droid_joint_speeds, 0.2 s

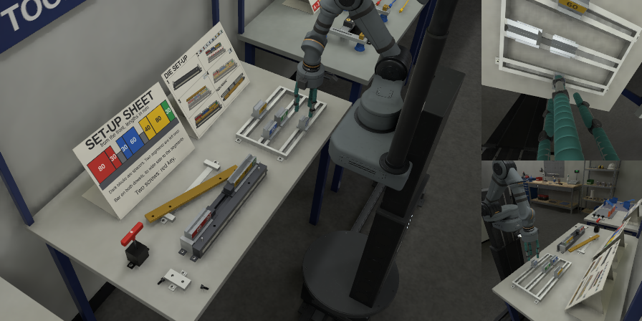R joints 80 -89 32 133 -4 17 -55, 362 -110 968, 0 0 -100, 87 -50 0, 54. Torso joints 879. Base. Camera -221 1310 2295, 36 -58 -73, -85 -53 0

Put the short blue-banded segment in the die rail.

[0.01, -0.01, 0.00, 0.01, 0.01, -0.02, 0.00, 0.58, 0.002, 0.000, 0.000, 0.00]
